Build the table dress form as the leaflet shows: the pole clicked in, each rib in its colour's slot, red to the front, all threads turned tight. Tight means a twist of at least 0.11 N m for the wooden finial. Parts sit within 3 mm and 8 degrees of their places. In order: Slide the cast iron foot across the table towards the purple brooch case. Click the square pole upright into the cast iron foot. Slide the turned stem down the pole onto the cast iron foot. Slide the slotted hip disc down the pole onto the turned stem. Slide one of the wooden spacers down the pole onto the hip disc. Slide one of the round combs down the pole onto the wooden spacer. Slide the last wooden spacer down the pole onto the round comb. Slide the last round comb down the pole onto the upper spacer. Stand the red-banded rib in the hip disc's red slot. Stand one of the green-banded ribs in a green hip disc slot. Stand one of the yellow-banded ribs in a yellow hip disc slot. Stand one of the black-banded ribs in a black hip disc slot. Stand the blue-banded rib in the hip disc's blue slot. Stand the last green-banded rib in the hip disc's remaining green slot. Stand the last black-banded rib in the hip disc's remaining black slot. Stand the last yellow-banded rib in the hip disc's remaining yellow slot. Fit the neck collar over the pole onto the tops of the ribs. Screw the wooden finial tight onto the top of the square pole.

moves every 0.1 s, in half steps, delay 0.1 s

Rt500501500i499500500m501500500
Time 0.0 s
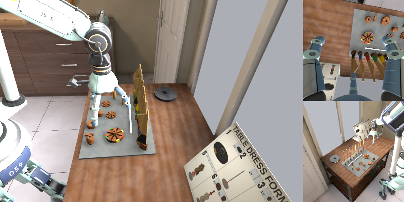C537 R465607379500600500525500597142t500418647i571541647m429541647e386510366

R496506511500498500500t500512500i490494500m510494500
R487518526500496500500
R481526535500496500500t500511499i491495499m509495499
R480526539500494500500t500507499i491495499m509495499
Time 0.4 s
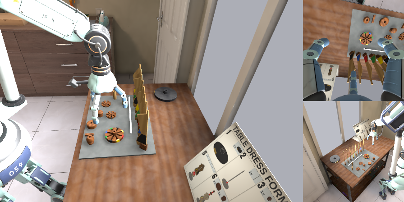C537 R462611384500600500523500597124t500430647i561535647m439535647e386510367

R482526539500494500500t500506500i490495500m510495500
R482526539500494500500t500505500i490494500m510494500
R480526537502494500500t500506500i489494500m511494500
R480526539502494500500t500507500i490494500m510494500
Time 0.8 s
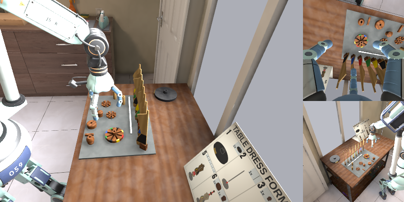C537 R459616391500600499519501598105t500437647i551529647m449529647e387510368

R480526539500496500500t500508500i490494500m510494500
R482524537500496500500t500508500i490494500m510494500
R480526537502494500500t500508500i490494500m510494500
R482526539502494500500t500509500i490494500m510494500
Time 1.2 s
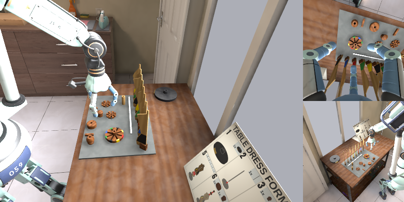C537 R454621400500600499515501599080t500446646i539523647m461523647e388511371

R480526539500494500500t500510500i490494500m510494500
R480526537500494500500t500512500i490494500m510494500
R480526537500494500500t500512500i489494500m511494500
R482524537502496500500t500512500i489494500m511494500
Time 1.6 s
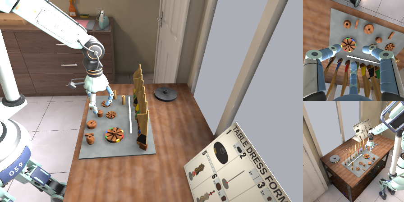C537 R450627408500600499510501599054t500459647i527516647m473516647e390512374

R482526539502494500500t500512500i495497500m505497500
R482526537t500512500i495497500m505497500
R480526537500494500500t500512500
R480524539500494500500t500503499i493496498m507496498
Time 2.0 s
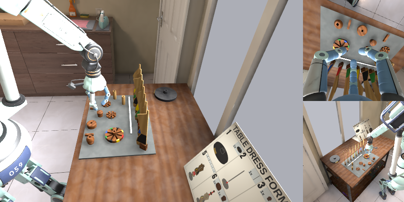C537 R445634418500600499506501600030t500475647i519511647m481511647e393514379

R480524537502494500500t500511495i483490491m517490491
R482526537502494500500t500504499i495497498m505497498
R482526539500494500500t500510497i491495495m509495495
R482526539500496500500t500498503i509505505m491505505
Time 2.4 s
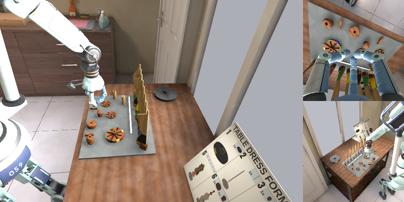C537 R441639426500600499501501600009t500483644i509505643m491505643e396516385

R480526539502496500500
R480526537502494500500
R482526537500494500500t500498501
R480526537500494500500
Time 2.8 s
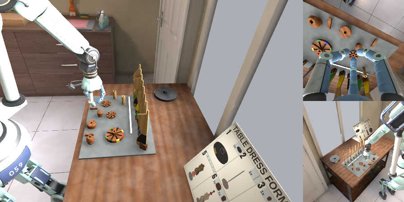C537 R437645434500600499497501600022t500481647i516509647m484509647e398519391

R480526539502494500500
R482524537502494500500
R480526537500494500500
R482526537500496498500
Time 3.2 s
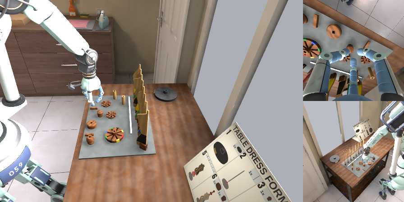C537 R434650442500600500493500600023t500480647i517510647m483510647e399521396

R482526539500496500500
R480526539502494500500
R480526537502494500500
R480526537500494500500
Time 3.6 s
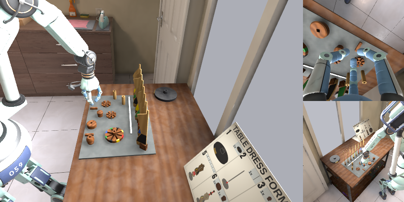C537 R429656450500600500489500599023t500480647i517510647m483510647e400525403

R486518528
R493508513
hold
hold
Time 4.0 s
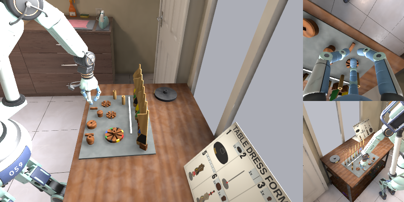C537 R427659455500600500487500599023t500480647i517510647m483510647e401528408

R500504500
R504522501
R506540499
R506540499
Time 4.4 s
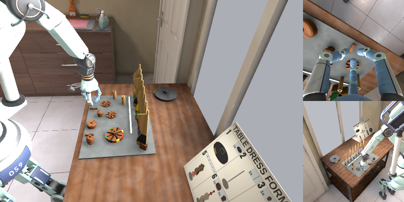C537 R428664455500600500488500599023t500480647i517510647m483510647e403531410

R502530500
R500526500
R500524500
R500514500
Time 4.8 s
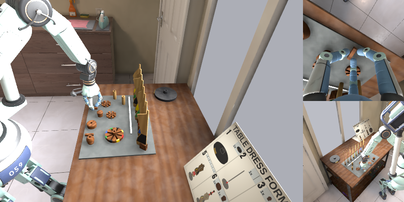C537 R428670455500600499487500599023t500480647i517510647m483510647e405535413

hold
hold
Rt500505500i495497500m505497500
R500500500500498500500
Rt500505500
